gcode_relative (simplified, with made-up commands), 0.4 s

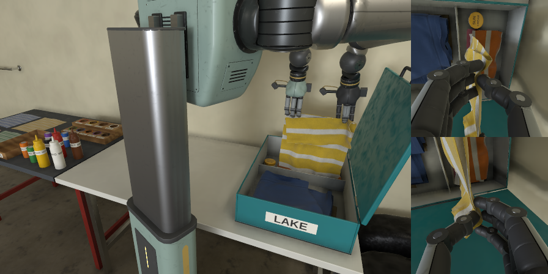R 615 -214 312, 31 3 -95, 88 37 30, 0, tips 0 -8 144, 23 1 146, 0 9 148, -23 -2 144. L 533 -43 312, 17 6 -98, 92 34 18, 0, tips 0 5 143, 23 -4 144, 0 -11 148, -23 -5 145. Base. Camera -410 -524 648, 62 67 -41, 73 -68 -1

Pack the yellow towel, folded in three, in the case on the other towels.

T1 G91 G1 X20.3 Y10.2 Z-18.7 A0.3 B-0.2 C1.3 S0.0
T2 G91 G1 X14.8 Y7.7 Z-19.1 A0.0 B-0.5 C1.3 S0.0
